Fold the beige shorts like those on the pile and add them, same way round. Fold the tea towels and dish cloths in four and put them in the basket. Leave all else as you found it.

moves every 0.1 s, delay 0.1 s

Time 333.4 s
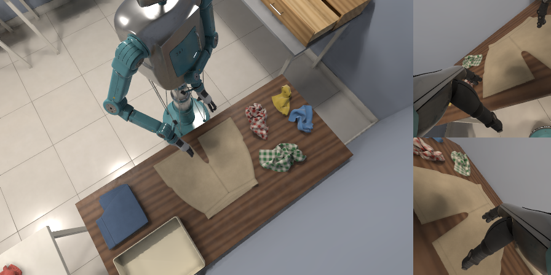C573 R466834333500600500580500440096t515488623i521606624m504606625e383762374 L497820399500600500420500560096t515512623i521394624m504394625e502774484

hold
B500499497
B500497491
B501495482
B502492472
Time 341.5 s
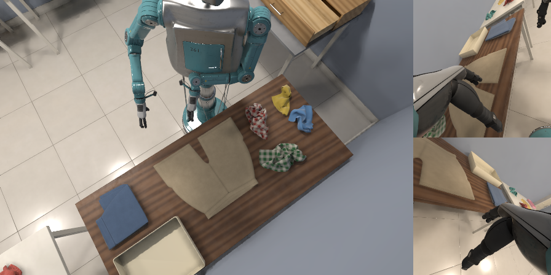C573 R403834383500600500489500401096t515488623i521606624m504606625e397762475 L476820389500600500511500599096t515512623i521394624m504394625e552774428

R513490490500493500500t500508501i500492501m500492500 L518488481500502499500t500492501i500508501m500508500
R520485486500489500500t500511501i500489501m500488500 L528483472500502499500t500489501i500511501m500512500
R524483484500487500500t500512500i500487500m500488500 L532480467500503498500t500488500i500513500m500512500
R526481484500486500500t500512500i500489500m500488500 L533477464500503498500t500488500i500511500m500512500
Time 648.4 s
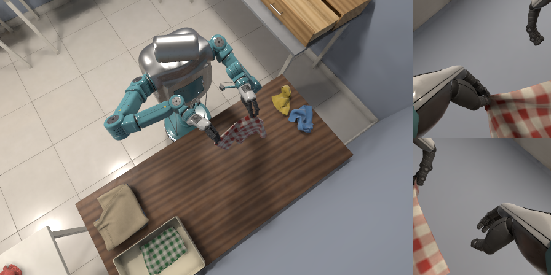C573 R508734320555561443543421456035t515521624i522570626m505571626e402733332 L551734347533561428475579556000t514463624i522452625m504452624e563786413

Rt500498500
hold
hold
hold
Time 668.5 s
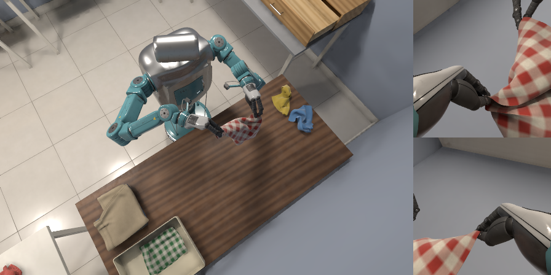C573 R512712320580551470542415468000t511546622i522546624m502548626e401744328 L554732347530559425477581554000t514463624i522452625m504452624e568785417

hold
hold
hold
hold
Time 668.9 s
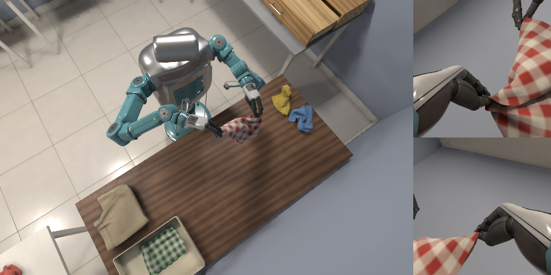C573 R512712319580552470542415467000t511546622i522545624m504549627e401744328 L554732347530559425477581554000t514463624i522452625m504452624e568785417

hold
hold
hold
hold
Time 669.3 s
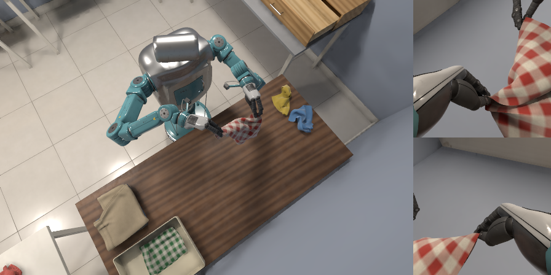C573 R512712319580551470542415467000t510547621i522545624m504550627e401744328 L554732347530559425477581554000t514463624i522452625m504452624e568785417

hold
hold
hold
hold
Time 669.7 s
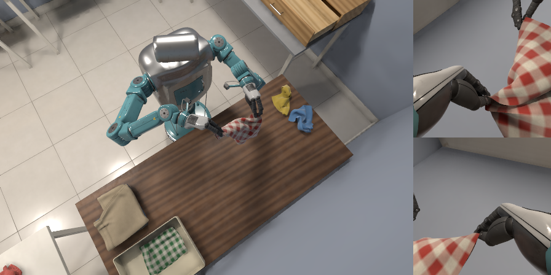C573 R512712320580551470542415468000t510547621i522545624m504550627e401744328 L554732347530559425477581554000t514463624i522452625m504452624e568785417

L500500501t504473488i497517491m501507496
L499500502t503482493i498508496m501499499
L499501502t501502498i500488501m500486500
L499501503t501516500i500476501m500476501
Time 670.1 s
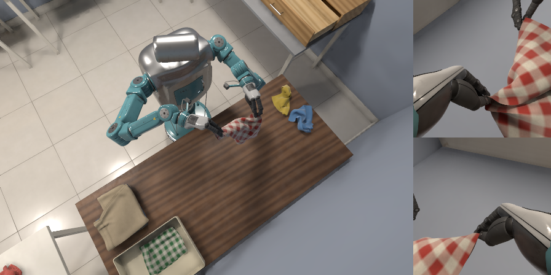C573 R512712320580551470542415468000t510547621i522545624m504550627e401744328 L554732347530559425477581554000t514463624i521451625m504450625e568785417

L500500503t501520500i500477500m500478500
Lt500517501i500481499m500485500
Lt500507500i500492499m500494500
Li500497500
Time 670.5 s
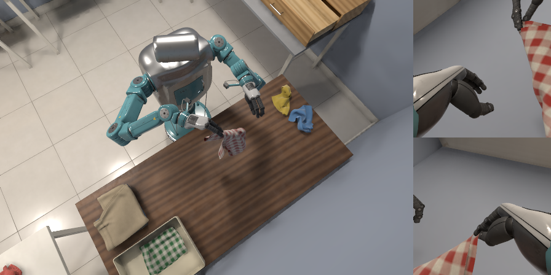C573 R512712320580551470542415468000t510547621i522545624m504550627e401744328 L554732348530559425477581554039t515480624i521427625m504426625e568785417

hold
hold
Li500501500
L500500501
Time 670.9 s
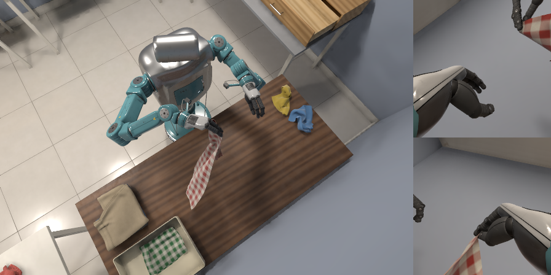C573 R512712320580551470542415468000t510547621i522545624m504550627e401744328 L554732348530559425477581554041t515481624i521425625m504425625e568785417

L502502505501502502500
L506506510502505505500
L510510516503509509500
L513513521503511512500
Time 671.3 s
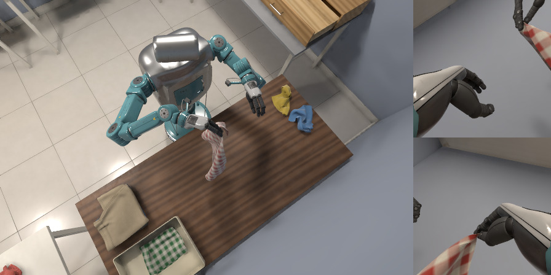C573 R512712320580551470542415468000t510547621i522545624m504550627e401744328 L555734351524562425476579557041t515481624i521426625m504425625e569786419

L514514522504512514500
L514515521504513514500
L512516519504513514500
L511516517504512514500
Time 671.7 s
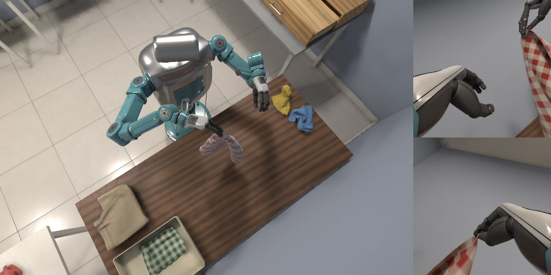C573 R512712320580551470542415468000t510547621i522545624m504550627e401744328 L560740360497567426473571565041t515481624i521426625m504425625e572793426

L510517513505512514500
L508517510505512514500
L506518506504511515500
L504519502503510516500
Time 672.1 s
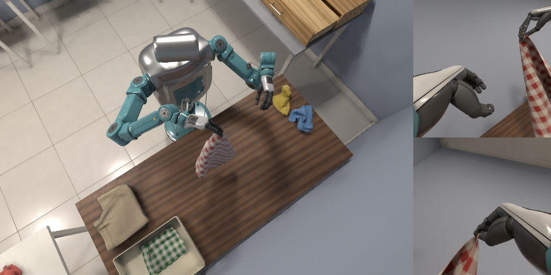C573 R512712320580551470542415468000t510547621i522545624m504550627e401744328 L563747366470568433471560574041t515481624i521426625m504425625e572799431

R500500500499501500500 L503519500503508517500
R500499500 L502519499502506518500
R501499501499501500500 L502520499502505518500
R501498501499501500500 L502521499503505518500
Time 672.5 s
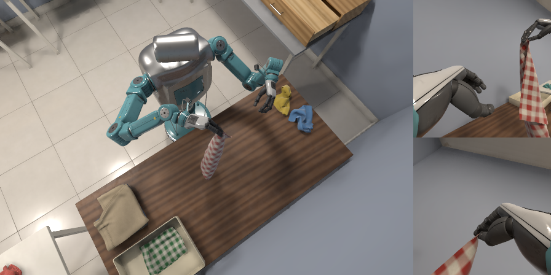C573 R512712320580551469542415468000t510547621i522545624m504550627e401744328 L563755366447559440466550580041t515481624i521426625m504425625e568806433

R501497501499501500500 L501521498503506518500
R500497501499501500500 L501522498502506518500
R500497501498501500500 L500522498502505518500e482518500
R501496501 L499522498502505518500e481517499
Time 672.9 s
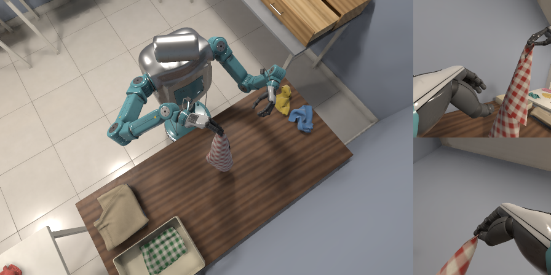C573 R512711320580551467541415469000t510547621i522545624m504550627e402744328 L563764366428545447461537584041t515481624i521426625m504425625e562814434

R501496501499501500500 L498523497503505518500e483516502
R501495501499502500500 L498524497503506518500e489516511
R501495502 L497524496502506518500e491515515
R502495502499501501500 L496524496502505518500e492514517
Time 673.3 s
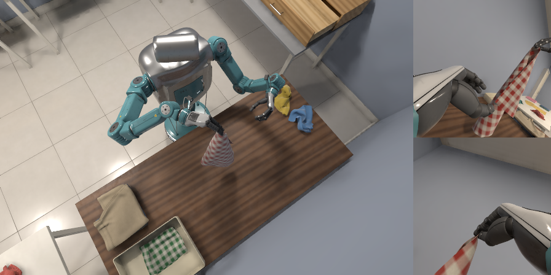C573 R513709320579550464541414470000t510547621i522545624m504550627e403742329 L561772365414525455460524589041t515481624i521426625m504425625e556821436

R502495501499501501500 L494524495502505518500e490514515
R501494501499501500500 L493525494502505518500e491513515
R501494501499501500500 L492525493502505518500e489512513
R501494501499501500500 L491525493503505518500e490510513
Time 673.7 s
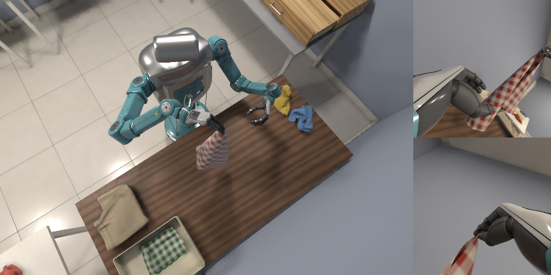C573 R513707321578550463541414470000t510547621i522545624m504550627e404741329 L559781363408505461462513592041t515481624i521426625m504425625e552827442

R502495501499501500500 L491522494502505516500e490509509
R501496501 L492517495502504512500e493506507
R501497501 L495510496501502507500e497503505
hold
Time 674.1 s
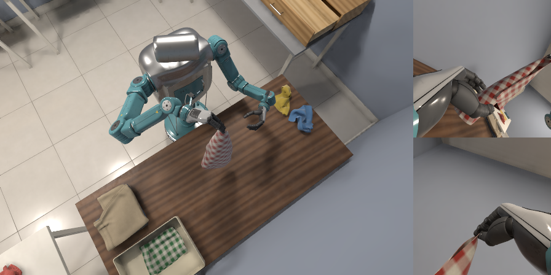C573 R514705321578550462541414471000t510547621i522545624m504550627e405739329 L555789361407484468467501595041t515481624i521426625m504425625e548831446

hold
hold
hold
hold
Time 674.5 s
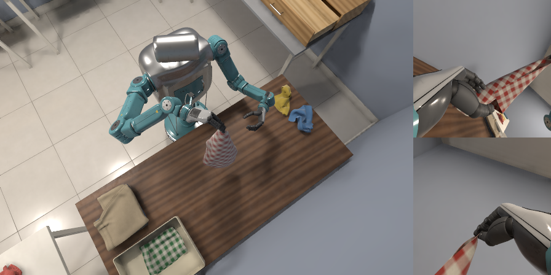C573 R514704321578550462541414471000t510547621i522545624m504550627e406739330 L555790360407483468467500595041t515481624i521426625m504425625e548831447

hold
L500500500
hold
hold
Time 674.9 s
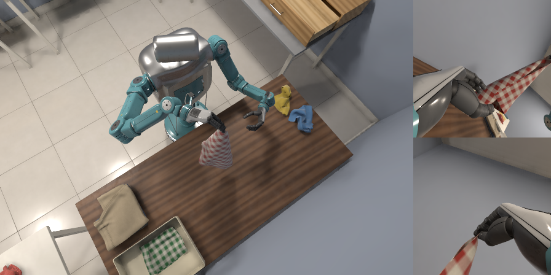C573 R514704321578550462541414471000t510547621i522545624m504550627e406739330 L555790360407483468467500594041t515481624i521426625m504425625e548831447

hold
hold
hold
hold
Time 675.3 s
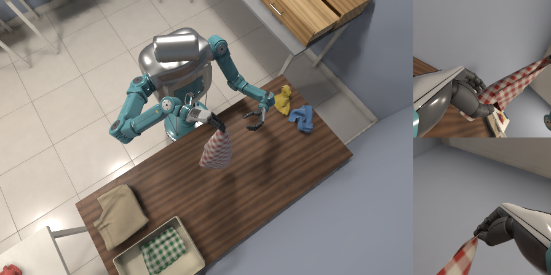C573 R514704321578550462541414471000t510547621i522545624m504550627e406739330 L555790360407483468467500594041t515481624i521426625m504425625e548831447

hold
hold
hold
hold
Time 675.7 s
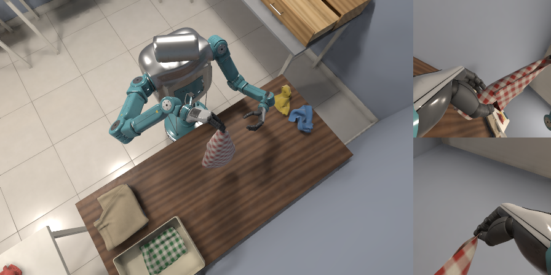C573 R514704321578550462541414471000t510547621i522545624m504550627e406739330 L555790360407483468467500594041t515481624i521426625m504425625e548831447

hold
hold
hold
hold
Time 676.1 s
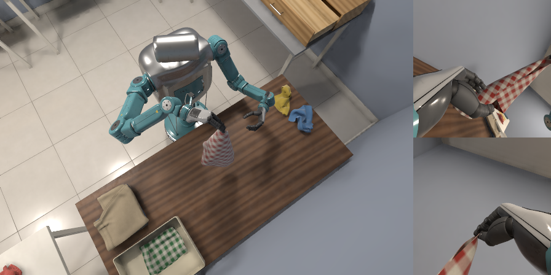C573 R514704321578550462541414471000t510547621i522545624m504550627e406739330 L555790360407483468467500594041t515481624i521426625m504425625e548831447

hold
hold
hold
hold
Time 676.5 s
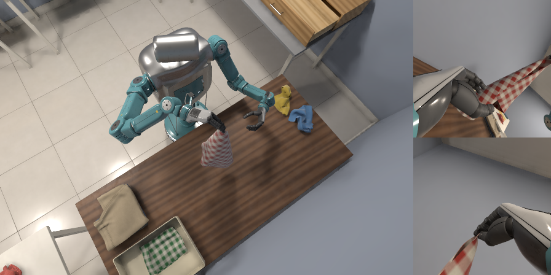C573 R514704321578550462541414471000t510547621i522545624m504550627e406739330 L555790360407483468467500594041t515481624i521426625m504425625e548831447

hold
hold
hold
hold
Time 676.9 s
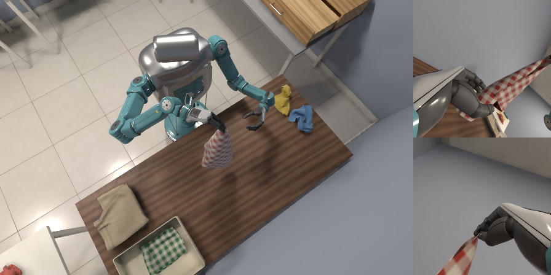C573 R514704321578550462541414471000t510547621i522545624m504550627e406739330 L555790360407483468467500594041t515481624i521426625m504425625e548831447

hold
hold
hold
hold
